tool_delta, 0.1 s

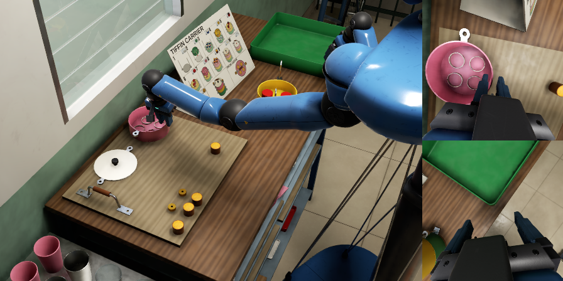R 512 1125 1710, -13 91 40, 95 0 31, 94. L -161 1191 1387, 11 97 23, 90 0 -45, 21. Base. Camera 2122, 0 68 73, 100 0 0

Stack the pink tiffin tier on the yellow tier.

R500500500 L495500519 B500500500
